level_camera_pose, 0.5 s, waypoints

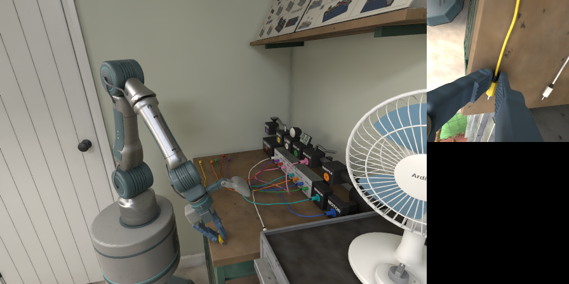R -14 557 607, 37 93 3, 92 -37 15, 11. Base. Camera 568, -3 35 94, 100 7 0
R497639402537593503592463515011 B500500500

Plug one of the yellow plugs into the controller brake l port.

R505606413532594509585467541008
